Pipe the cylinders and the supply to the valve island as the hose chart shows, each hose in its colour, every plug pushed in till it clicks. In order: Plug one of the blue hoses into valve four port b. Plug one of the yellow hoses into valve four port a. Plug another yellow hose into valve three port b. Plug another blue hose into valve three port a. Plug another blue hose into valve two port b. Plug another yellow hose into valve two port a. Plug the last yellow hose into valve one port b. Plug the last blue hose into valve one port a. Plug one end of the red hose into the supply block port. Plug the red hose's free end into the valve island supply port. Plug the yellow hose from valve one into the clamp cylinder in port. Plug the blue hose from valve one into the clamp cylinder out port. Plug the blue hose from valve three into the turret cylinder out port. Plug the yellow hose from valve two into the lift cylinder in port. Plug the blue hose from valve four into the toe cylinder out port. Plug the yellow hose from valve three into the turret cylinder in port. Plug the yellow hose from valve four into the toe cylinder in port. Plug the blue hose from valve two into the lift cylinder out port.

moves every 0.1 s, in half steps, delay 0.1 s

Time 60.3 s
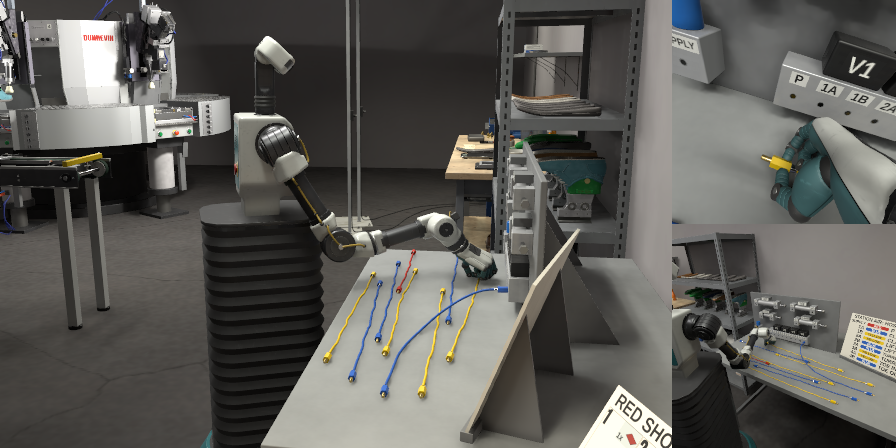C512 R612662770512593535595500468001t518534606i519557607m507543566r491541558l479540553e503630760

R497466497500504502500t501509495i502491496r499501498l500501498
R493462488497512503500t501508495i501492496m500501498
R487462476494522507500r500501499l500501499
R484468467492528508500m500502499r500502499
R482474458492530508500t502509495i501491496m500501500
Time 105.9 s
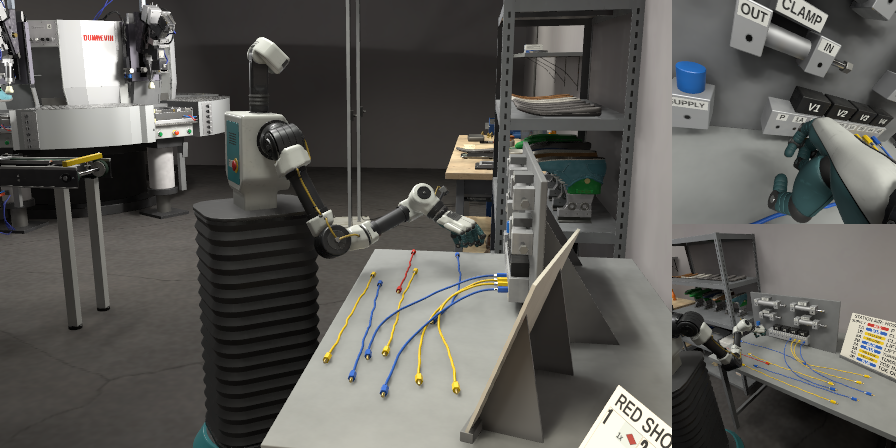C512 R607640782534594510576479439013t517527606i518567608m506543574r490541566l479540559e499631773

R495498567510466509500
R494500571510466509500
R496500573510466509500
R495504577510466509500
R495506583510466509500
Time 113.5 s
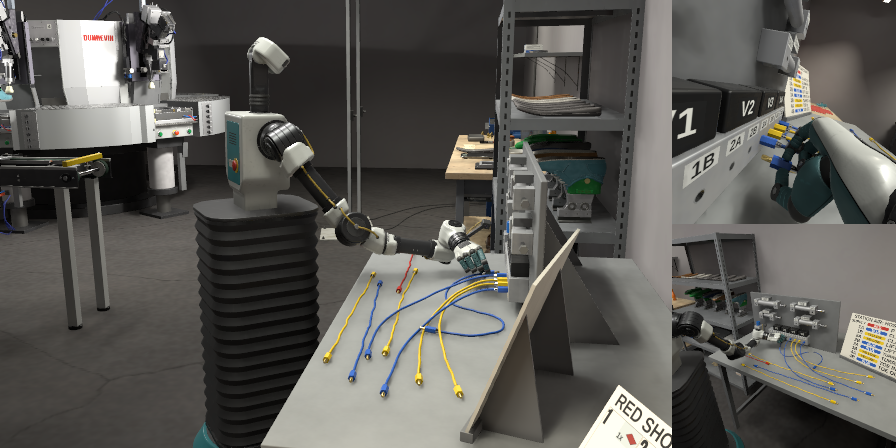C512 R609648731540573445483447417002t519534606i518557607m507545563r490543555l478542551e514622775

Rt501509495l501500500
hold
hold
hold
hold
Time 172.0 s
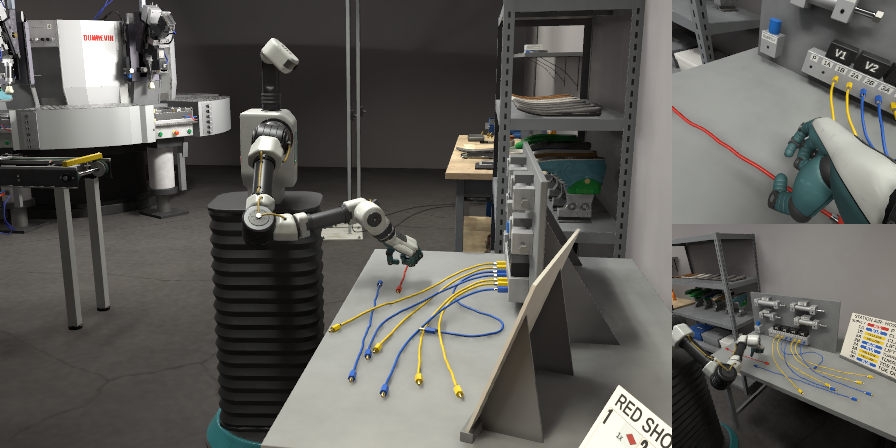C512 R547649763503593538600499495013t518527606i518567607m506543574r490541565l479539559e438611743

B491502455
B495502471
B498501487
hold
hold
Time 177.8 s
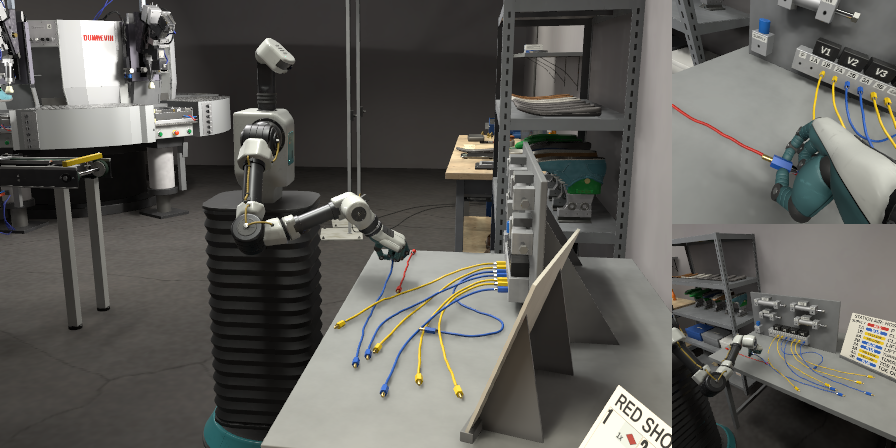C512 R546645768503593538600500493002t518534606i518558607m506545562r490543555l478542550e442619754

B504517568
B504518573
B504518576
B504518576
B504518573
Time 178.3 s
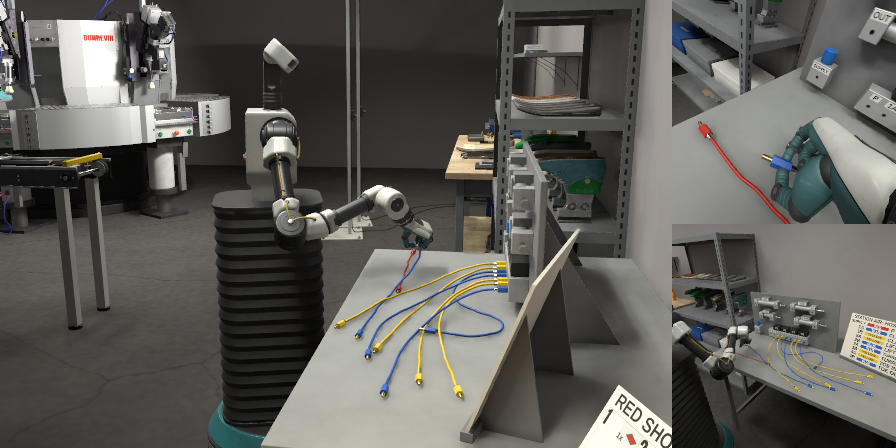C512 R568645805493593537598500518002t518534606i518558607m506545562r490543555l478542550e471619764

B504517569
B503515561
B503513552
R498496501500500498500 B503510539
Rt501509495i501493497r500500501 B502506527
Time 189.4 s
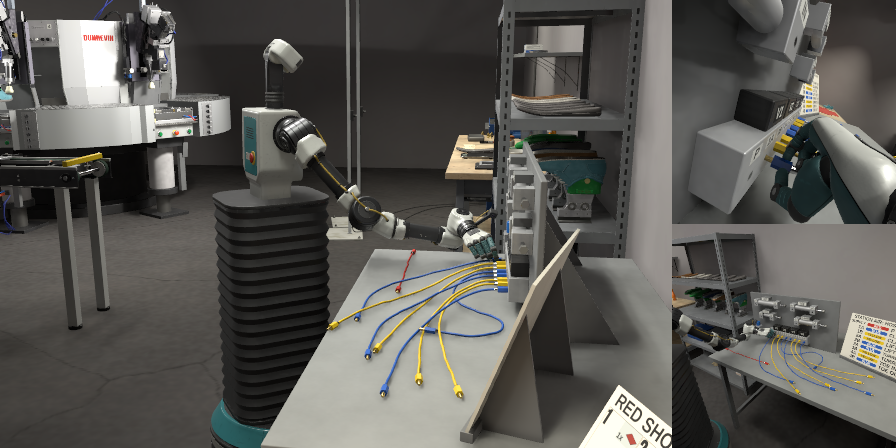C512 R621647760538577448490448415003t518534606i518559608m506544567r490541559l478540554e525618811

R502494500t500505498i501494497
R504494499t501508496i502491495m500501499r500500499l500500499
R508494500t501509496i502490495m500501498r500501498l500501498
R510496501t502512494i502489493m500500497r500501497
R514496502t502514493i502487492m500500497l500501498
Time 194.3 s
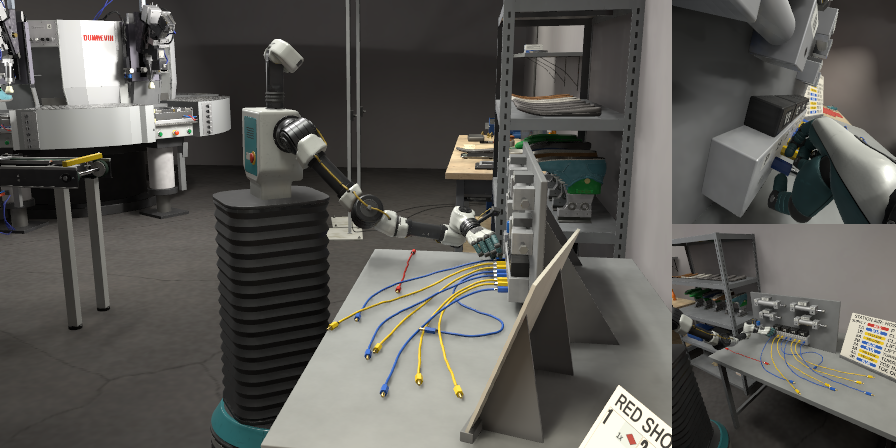C512 R623645761539577450494448415013t518527606i517567608m506544576r490541566l479539560e526616812

R470496554507480506500
R472512563508476508500m500499499
R474522570510470509500
R474524572512466509500
R470522571512466511500
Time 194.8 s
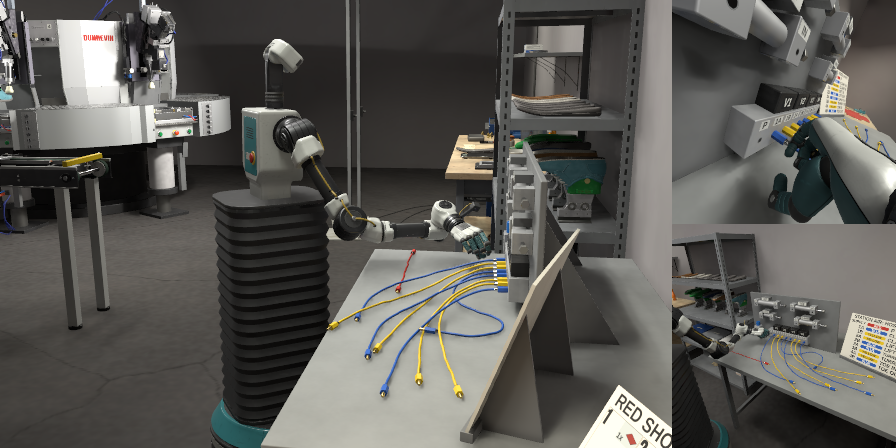C512 R616648779544584468519456412013t518527606i517567608m506543574r490541566l479539560e510626805

R467514566512466511500
R463506563512466509500
R460500560512466509500
R459496558512466509500
R459492558514464510500
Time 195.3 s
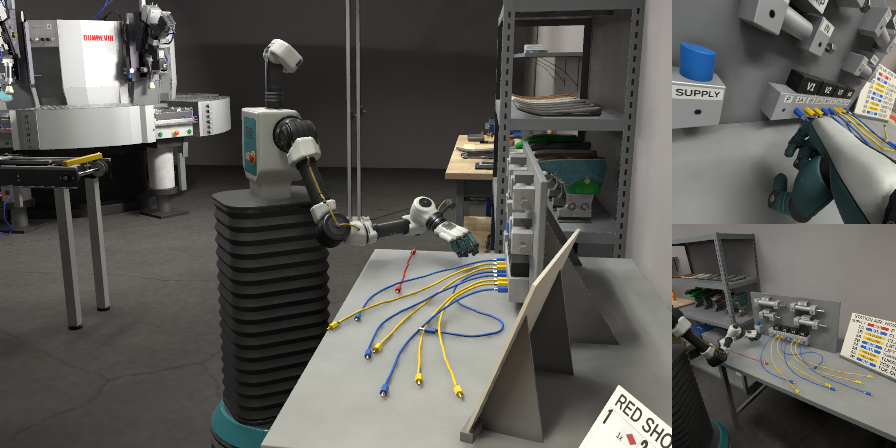C512 R607651795543590488546467418013t518527606i517567608m506543574r490541566l479539560e499629800

R457490555514466512500
R455488555512466511500
R455486555512466511500
R455484557514464510500
R453484556514466510500
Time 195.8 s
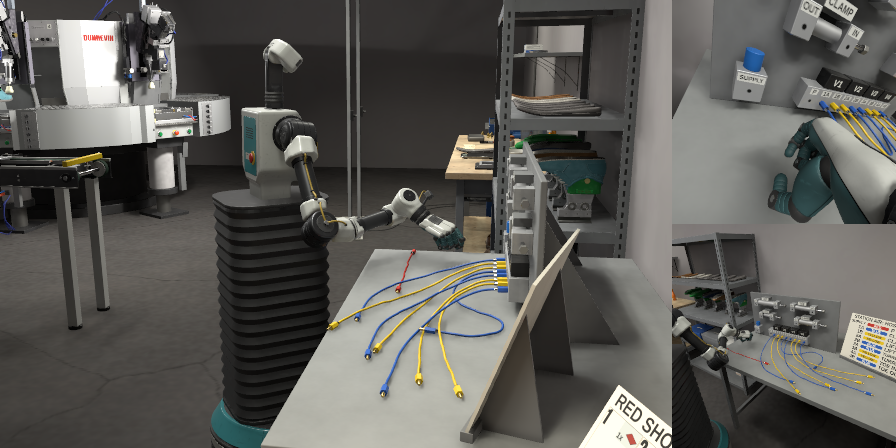C512 R595649810534593511572481434013t518527606i517567608m506543574r490541566l479539560e489625789

R450484558512466511500
R447482561512466511500
R444482564512466511500
R439486569512466511500
R434490572512468509500
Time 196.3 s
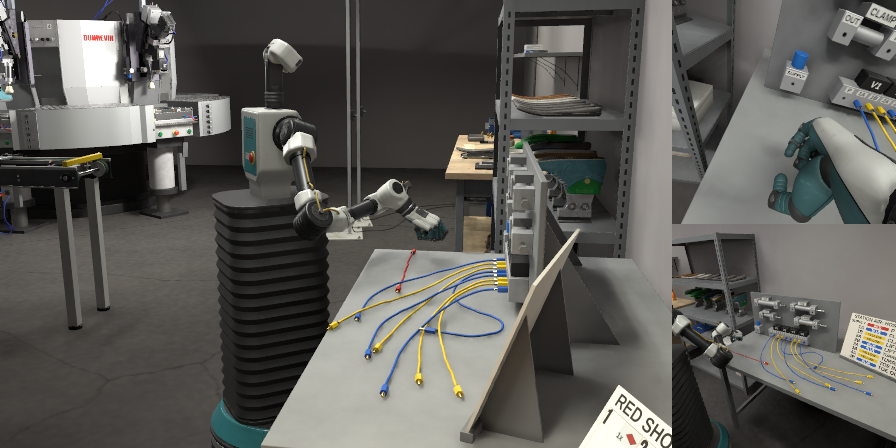C512 R581646826519594529591494458013t518527606i517567608m506543574r490541566l479539560e484615776

R440502565511476507500
R451518554
R467524539
R484516523
hold
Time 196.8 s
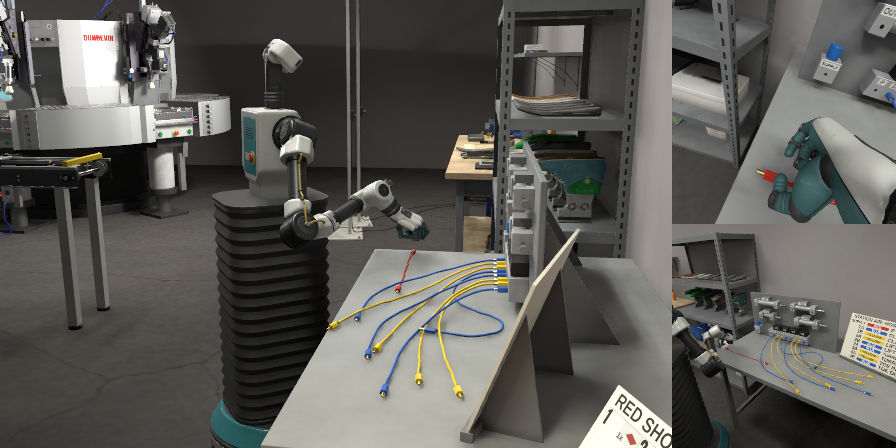C512 R567648840511592536596500471013t518527606i517567608m506543574r490541566l479539560e473624785

hold
hold
hold
hold
R501498504
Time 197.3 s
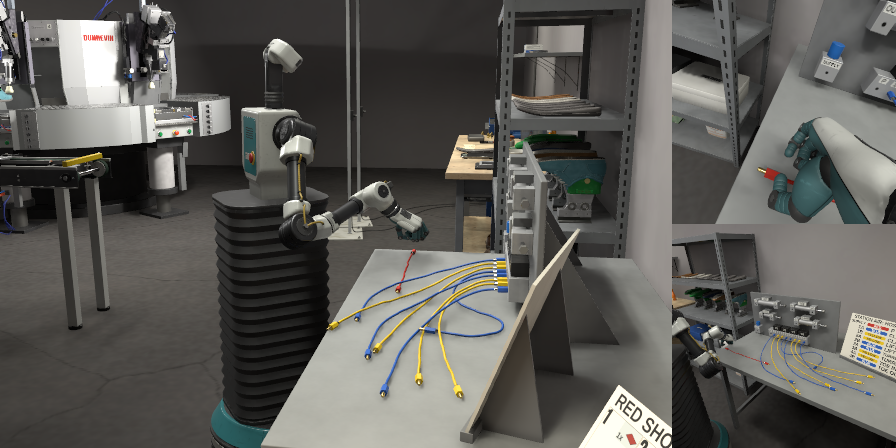C512 R567649839511593536596500471013t518527606i517567608m506543574r490541566l479539560e472626787

hold
hold
R503520503500498502500
R503542503498498501500
R503550505
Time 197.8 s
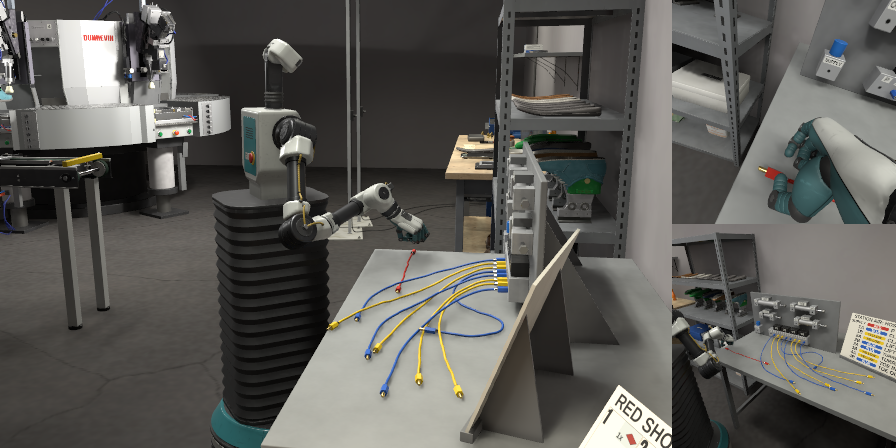C512 R568652839510593536596501471013t518527606i517567608m506543574r490541566l479539560e472627788

R501546504
R501538502
R500528502
R500516502
hold
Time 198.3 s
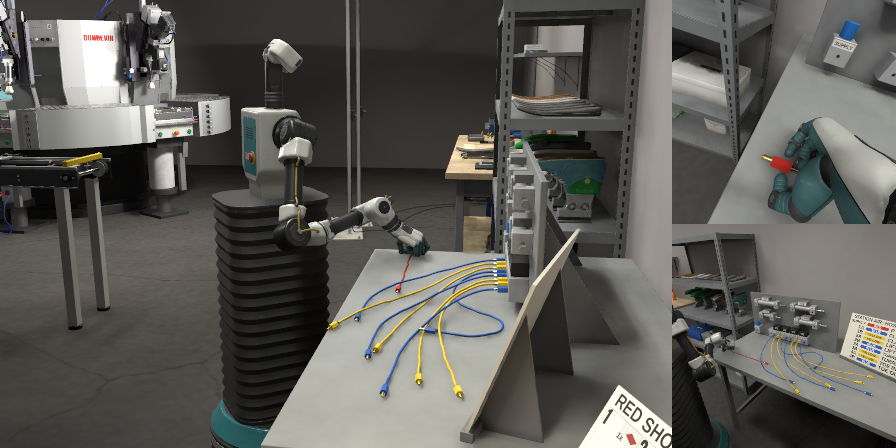C512 R568662840510593536596500472013t518527606i517567607m506543574r490541566l479539560e467631796

R500504502500500500500
R500504502
Ri500500501
Rt499504501i500496501
R500502502
Ri501495500
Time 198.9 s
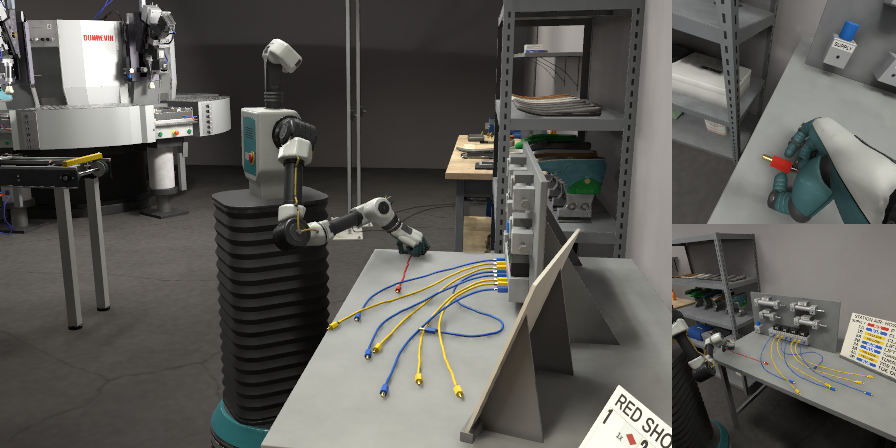C512 R568662840511593536596500472012t518528606i517566607m506543574r490541566l479539560e467631795

Rt500503500i501495500
Ri501495500
Ri500495500
Rt499501499i500497498l500500499
Rt501510495i502490494m500500497r500500498l500500498
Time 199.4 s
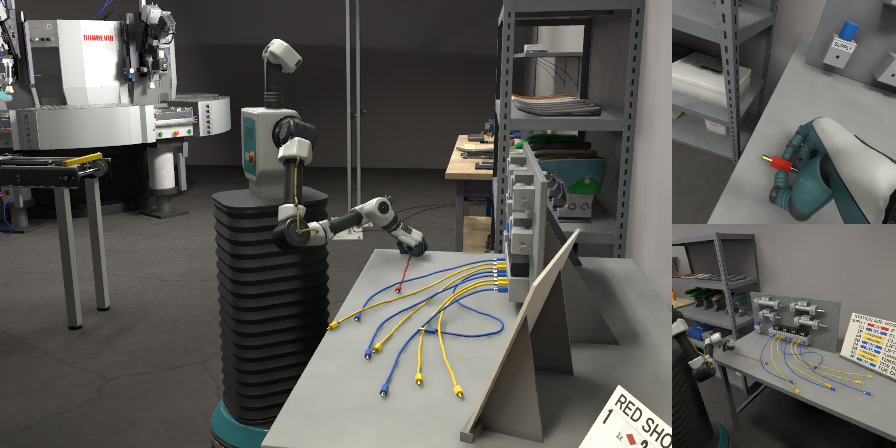C512 R568662840511593536596500472005t518532606i518560608m506543574r490541566l479539560e467631795

Rt502518490i504484489r500500497l500500497
Rt502519490i504483490m500500497l501500497
Rt502520490i504483491m500500497r500500497
Rm500500497r500500497l501501497
Ri504483490m500500497
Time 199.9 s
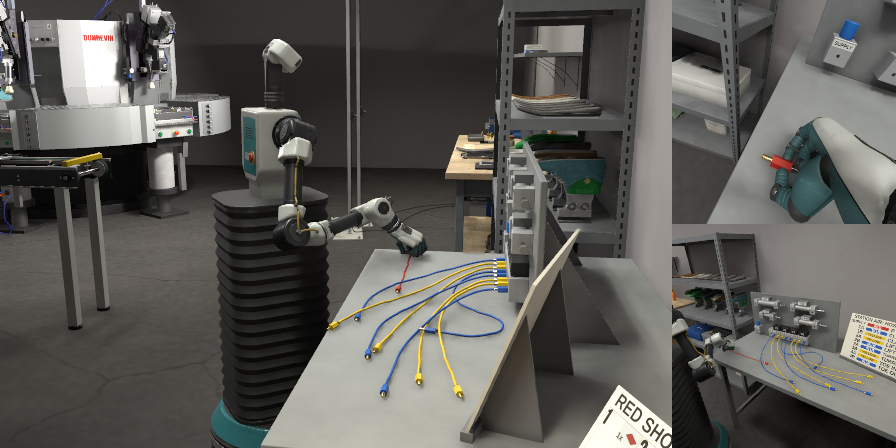C512 R568662840511593536596500472001t519534605i519557606m507543570r490540562l479539556e467631796

R501500502t502520489m500500497r499500497l500500498
R501494502m500500497l500500498
R501486502m500500497r500501497
R501478502t501518489i503484490m500500497r500501498l500501498
R499472504t501514492i503488493r500501498
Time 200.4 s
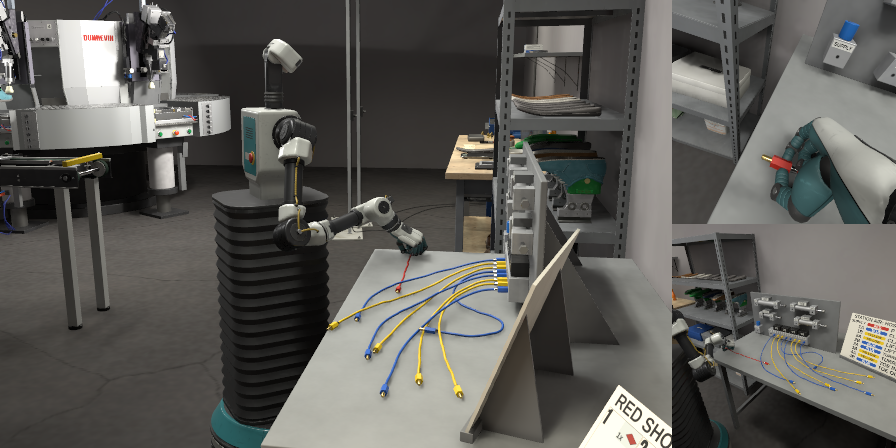C512 R568661840510593536596500472001t518534606i519557607m507543565r490541558l479540552e468630794

R503468511t501509495i502492496m500501498r500501498l500501498
R507464520i502492497l500501499
R511464532m500502499r500502499
R511466540r499502500l500501500
R512470549
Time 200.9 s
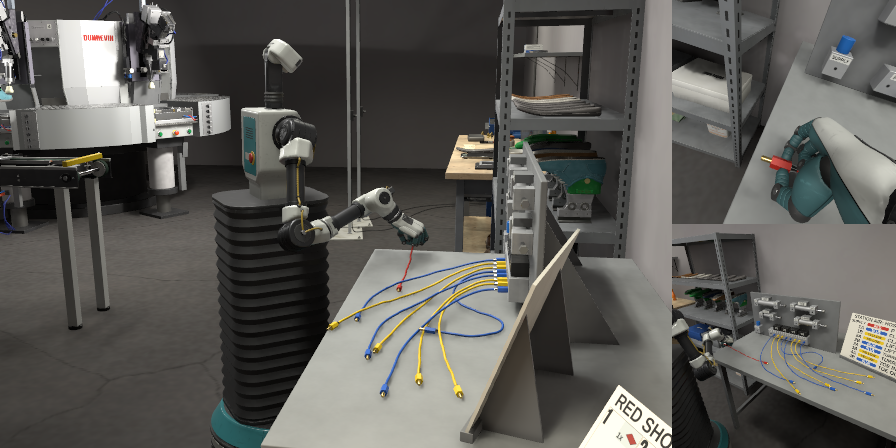C512 R569654843511593536596500472002t518534606i520558607m507545562r490542556l478541551e471633799

R516472551
R514476549
R511482540
R506490524
hold
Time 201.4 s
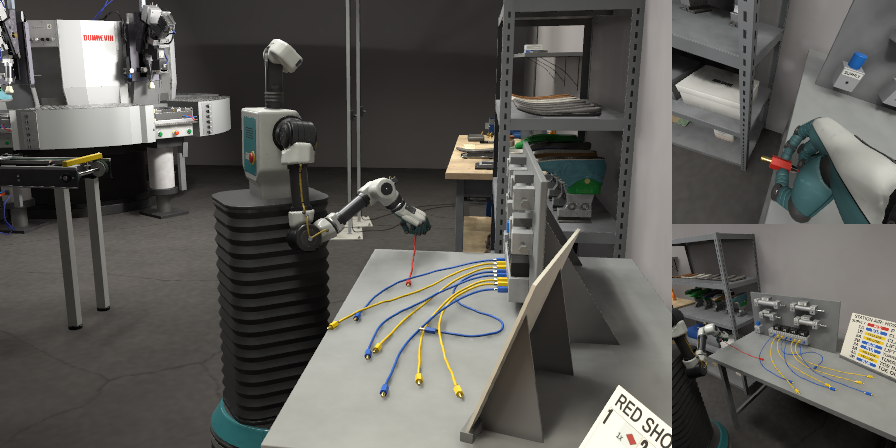C512 R573648855510593536596500472003t518534606i520558608m507545562r490543556l478542551e475640823

R500496502
hold
hold
hold
R510480494499504498500
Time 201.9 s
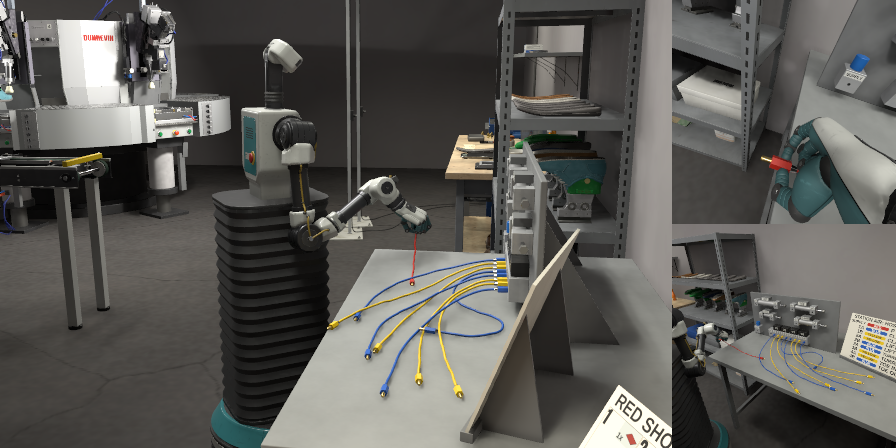C512 R573647856510593536596500472003t518534606i520558608m507545562r490543556l478542551e476640825

R520462485497508497500
R528452478495510495500
R529450474494512492500
R529440468492516492500
R530430462492522490500
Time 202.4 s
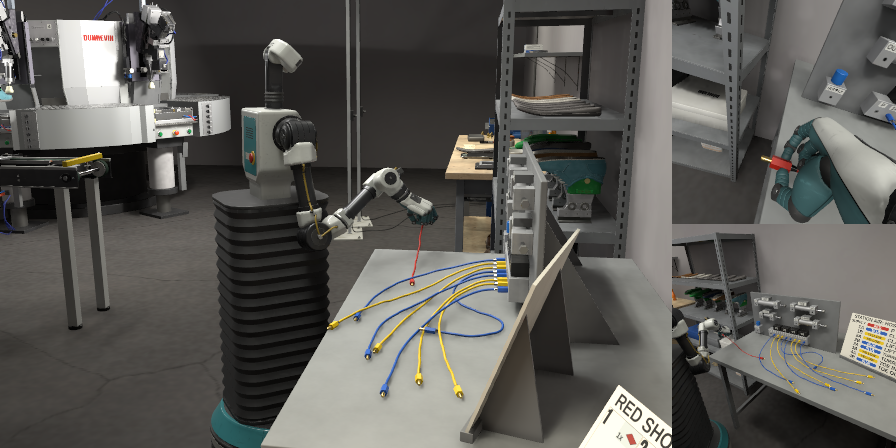C512 R580637850518593531593495464003t518534606i520558608m507545562r490543556l478542551e484639822

R532424456491524487500
R531420450489528485500
R526420447487530484500
R522420446487530484500t502510494i500491495
R520420445487528486500t503512493i501489494
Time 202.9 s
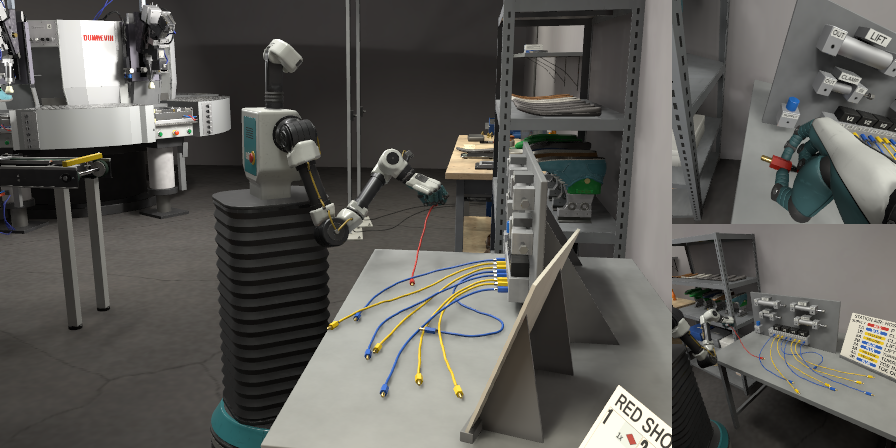C512 R588617837535592517580480444003t518534606i520558608m507545562r490543556l478542551e498635820

R517420442487528486500t502511494
R511422439487528484500t501510494i501491496
R508422438489528485500t501509495i501492496
R503426441491524487500i501492497
R498432444490520489500
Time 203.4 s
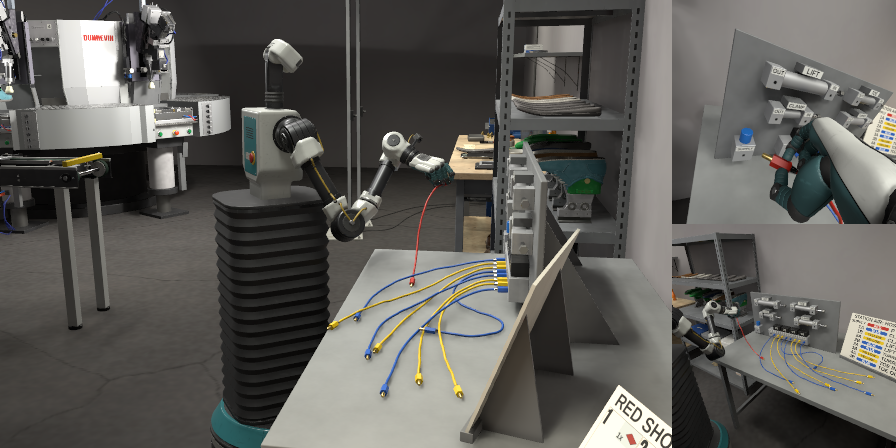C512 R593595818549587496559463428003t519534606i519558607m507545562r490543556l478542551e513626811

R496442451492516492500
R494452459495512495500
R495470478
R497488495498502500500
hold
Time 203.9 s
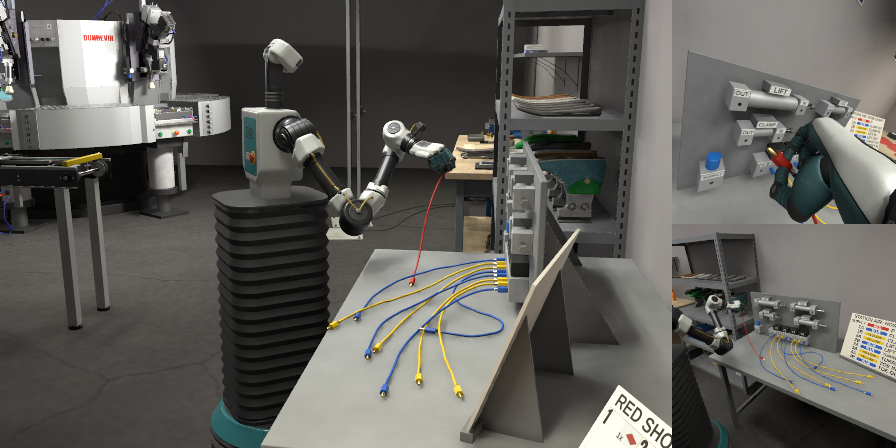C512 R592586808552584488551458424002t520535605i518558608m507545562r490543556l478542551e517619800

Rt500507497i502492495
hold
Rt500509497i502490495
R498496501
hold
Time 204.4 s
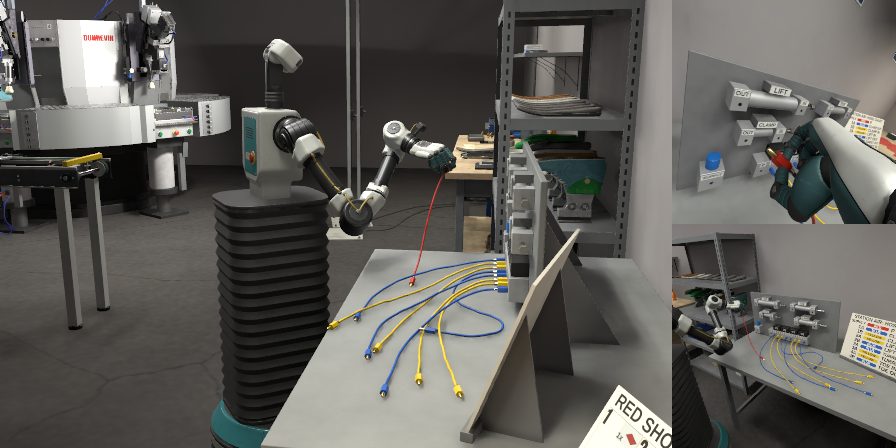C512 R592586809552584488550458425001t519535605i520557608m507545562r490543556l478542551e517619801

hold
hold
Ri501489494
hold
hold
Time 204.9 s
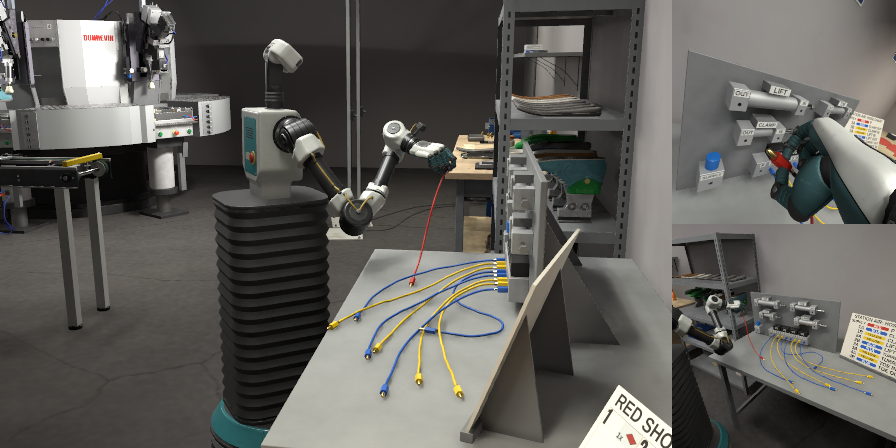C512 R592586809552584488550458425001t519535606i521556608m507545562r490543556l478542551e517619801

hold
hold
hold
hold
hold
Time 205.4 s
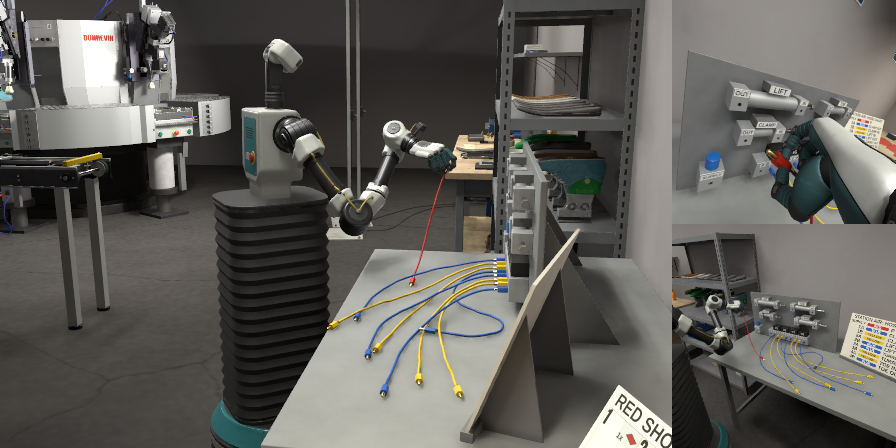C512 R592586809552584488550458425000t518536606i521556608m507545562r490543556l478542551e517619801

hold
hold
hold
hold
hold
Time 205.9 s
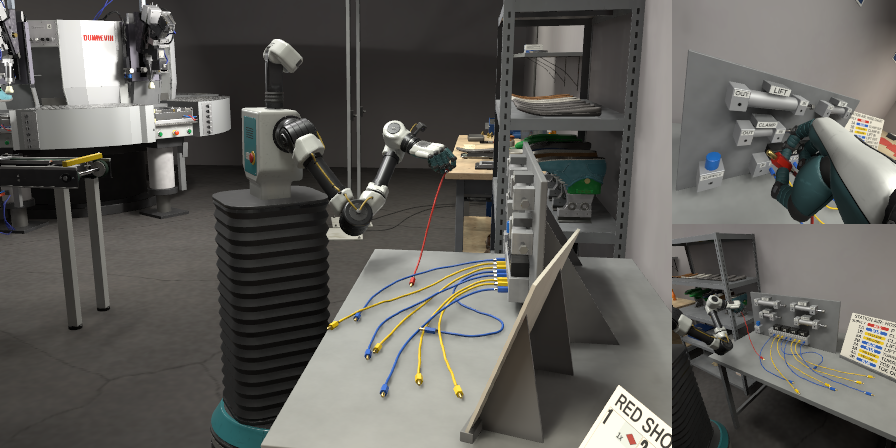C512 R592586809552584488550458425000t518536605i521555608m507545562r490543556l478542551e517619801

hold
hold
hold
hold
Rt502508497i499491494
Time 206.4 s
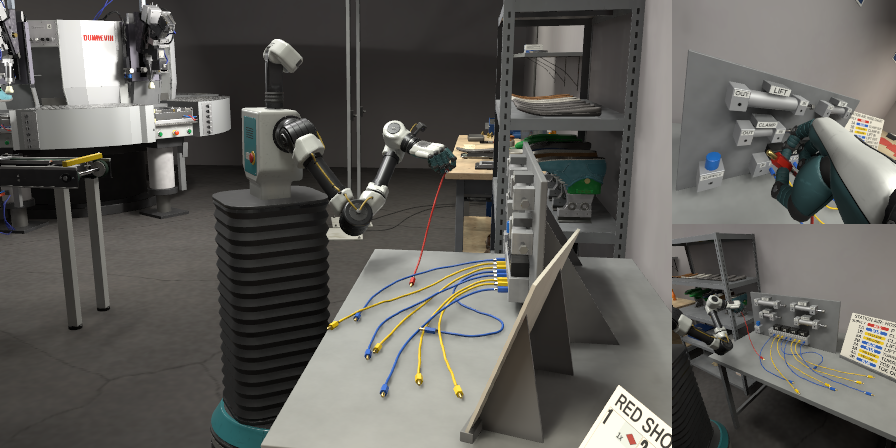C512 R592586809552584488550458425000t519536605i521555608m507545562r490543556l478542551e517619801

hold
hold
Ri502492495
hold
hold
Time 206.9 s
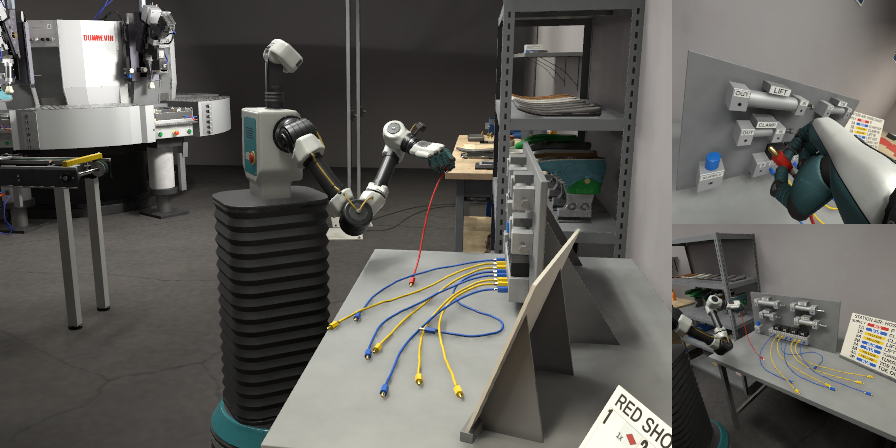C512 R592586809552584488550458425000t520537605i519555608m507545562r490543556l478542551e517619801

hold
hold
hold
hold
hold
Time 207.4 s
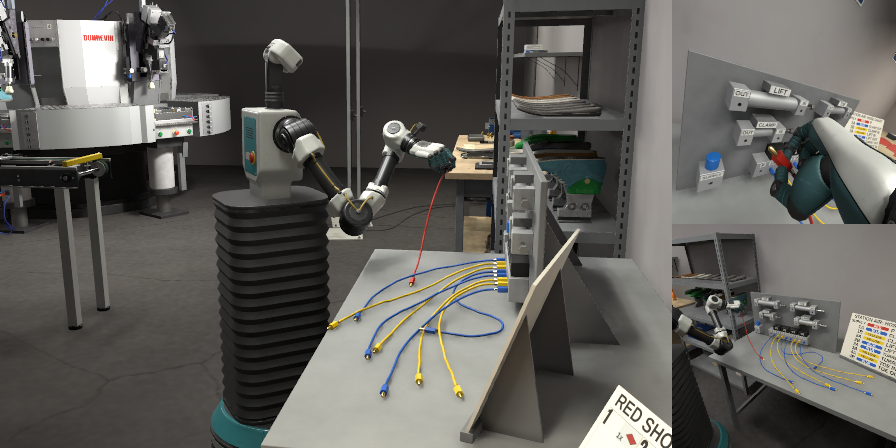C512 R592586809552584488550458425000t520537606i520555608m507545562r490543556l478542551e517619801

hold
Rt500508497i501489493
hold
hold
hold
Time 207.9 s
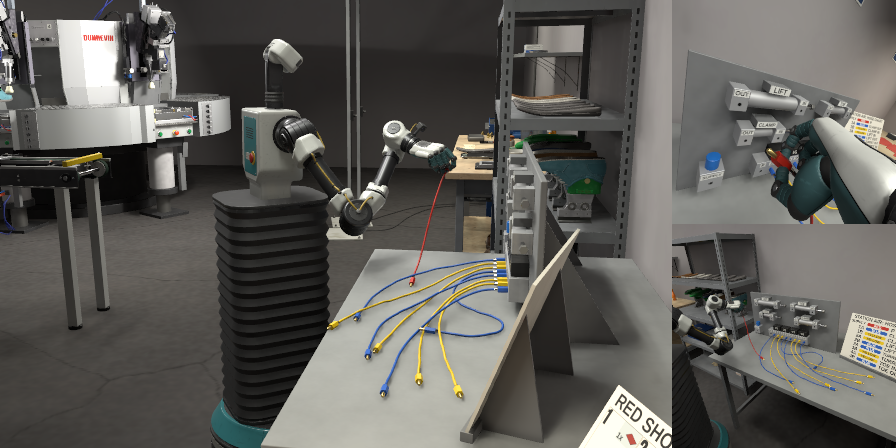C512 R592586809552584488550458425000t519537606i522554608m507545562r490543556l478542551e517619801

hold
Rt503509496i499489492
hold
hold
Ri501490493
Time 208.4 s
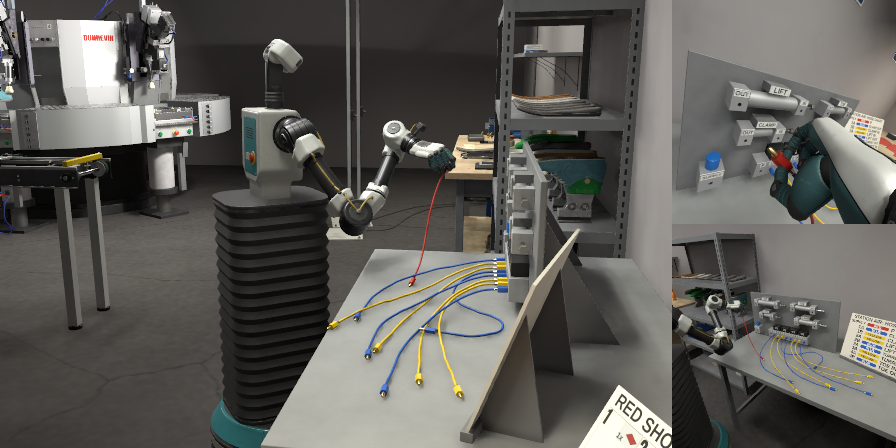C512 R592586809552584488550458425000t521536606i519555608m507545562r490543556l478542551e517619801

hold
hold
hold
hold
hold
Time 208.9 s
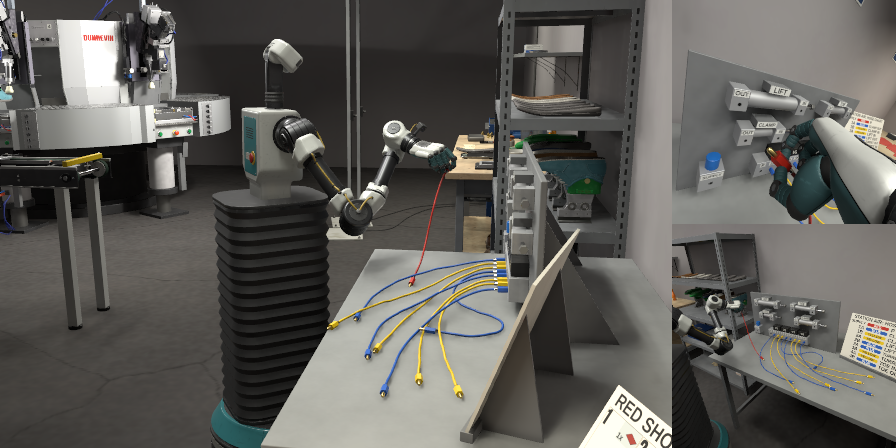C512 R592586809552584488550458425000t521536606i522554608m507545562r490543556l478542551e517619801

hold
hold
hold
hold
hold
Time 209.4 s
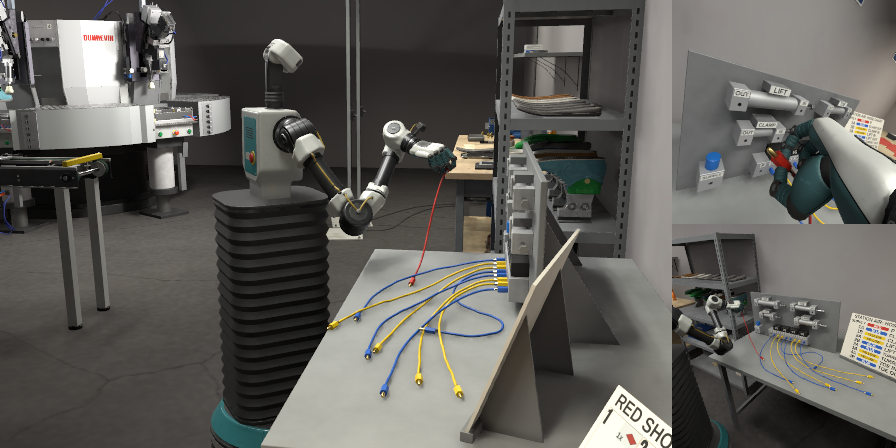C512 R592586809552584488550458425000t521536606i522554608m507545562r490543556l478542551e517619801

hold
hold
hold
hold
hold
hold
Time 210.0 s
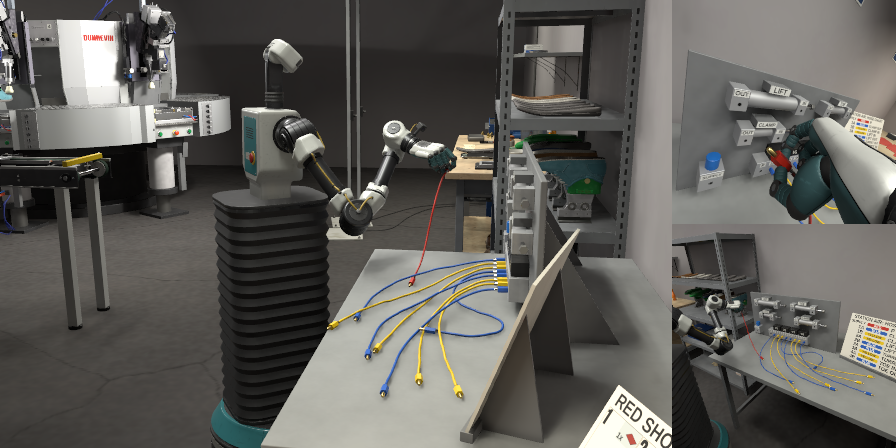C512 R592586809552584488550458425000t521536606i522555608m507545562r490543556l478542551e517619801

hold
hold
hold
hold
hold
hold
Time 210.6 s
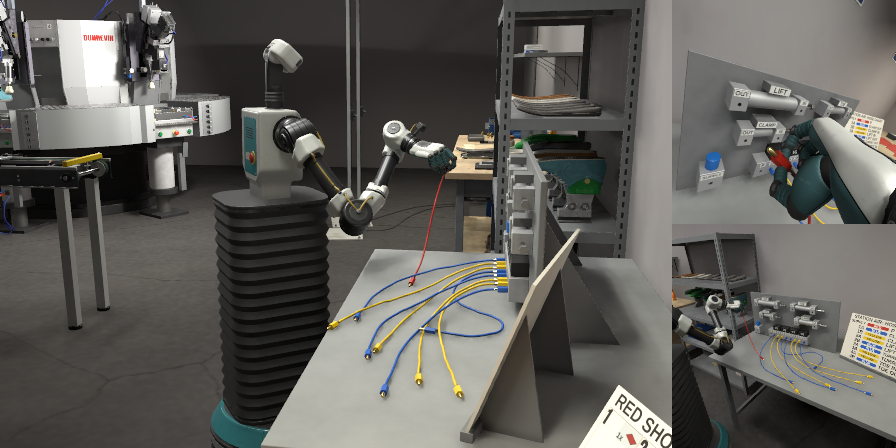C512 R592586809552584488550458425000t521536606i522555608m507545562r490543556l478542551e517619801

hold
hold
hold
hold
hold
hold
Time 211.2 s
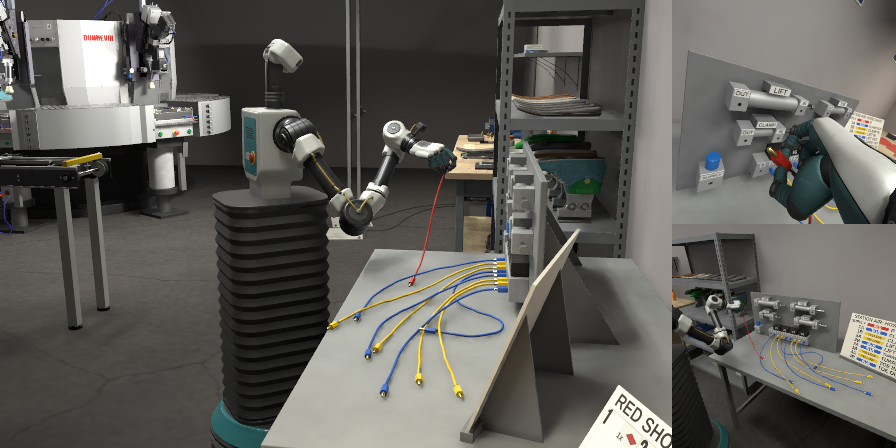C512 R592586809552584488550458425000t521536606i522555608m507545562r490543556l478542551e517619801

hold
hold
hold
hold
hold
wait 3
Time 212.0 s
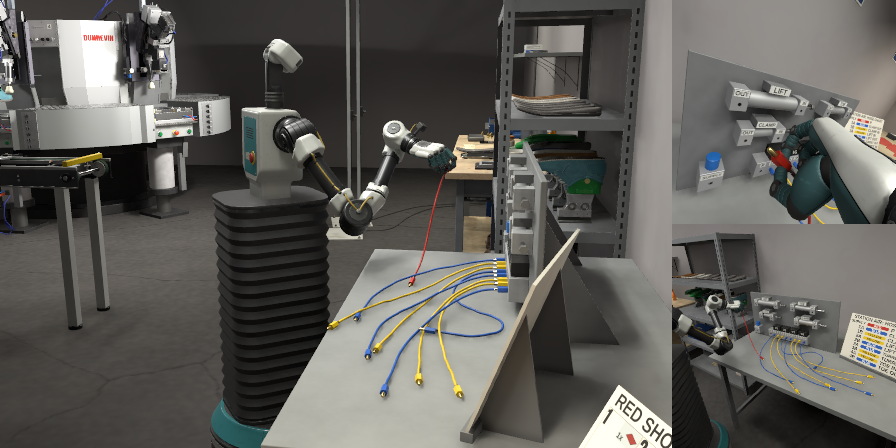C512 R592586809552584488550458425000t521536606i522554608m507545562r490543556l478542551e517619801

hold
hold
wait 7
R494484492499508489500
R488472481496516476500
R485470478495518472500
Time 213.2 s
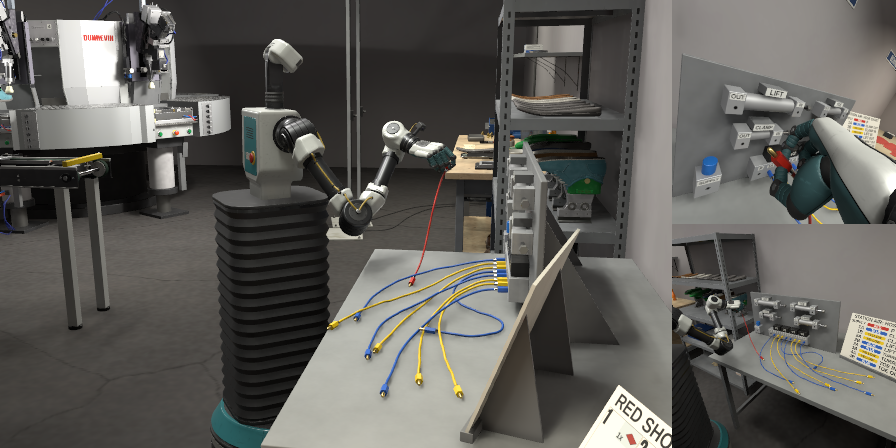C512 R592584807556582485545455423000t521537606i522554607m507545562r490543556l478542551e517619800

R486474480493520469500
R488476482493520469500
R489478485493520469500t501510495i499489493
R489478485495520472500i499490494
R490480483495520472500t501510495
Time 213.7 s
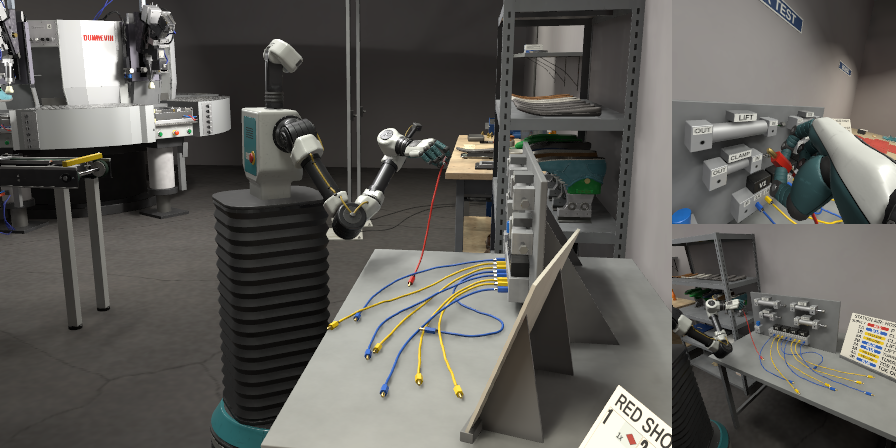C512 R589578801572563470517442420000t521536606i521554608m507545562r490543556l478542551e512621798

R490480483493520471500i500490494
R488482482493520471500
R487480484495520470500
R488480482495520470500i502491494
R488480482493520471500
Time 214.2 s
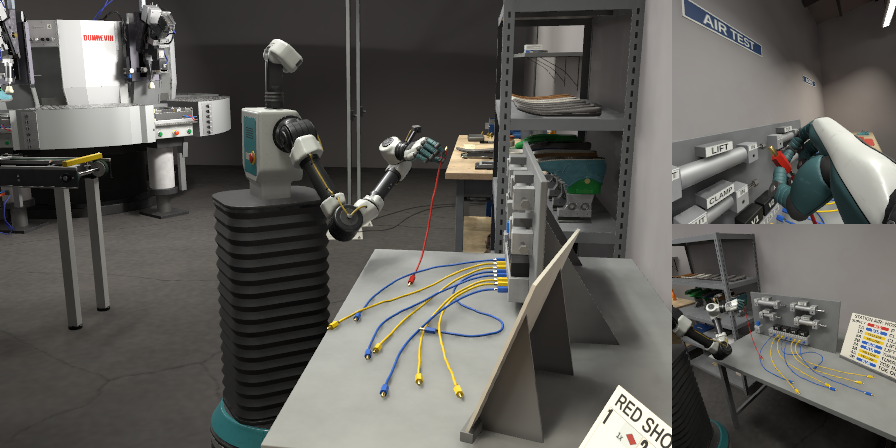C512 R587572794579538452483438423001t521535607i518556609m507545562r490543556l478542551e509622797

R486478480493518471500
R486474476495520470500
R484474473495518472500
R481470468496512483500
R479472468498506493500
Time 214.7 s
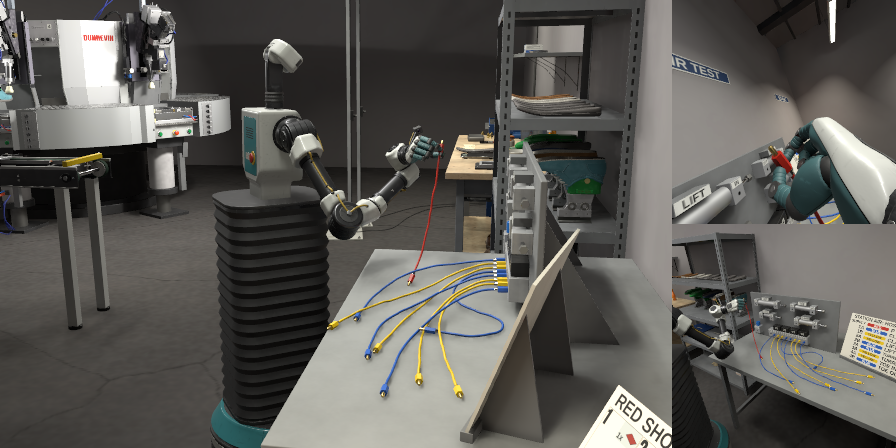C512 R584566787577518439459441430002t521534607i518557609m507545562r490543556l478542551e509619792

R484478482t500513494i503487493
hold
Rt500512494i503488493
hold
Rt499512494
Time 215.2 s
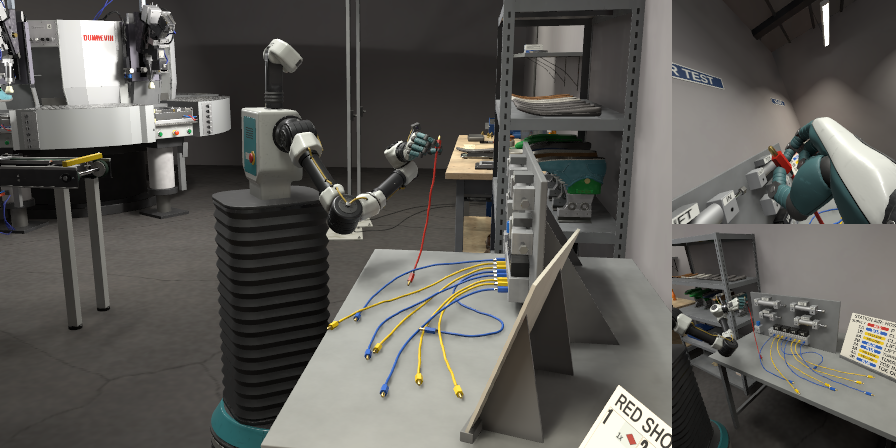C512 R581563784577517438457442431002t521534607i518557609m507545562r490543556l478542551e509612783

R500498502
R499496510502498500500
R501492527504492501500
R504492542506486501500
R506492549508484502500
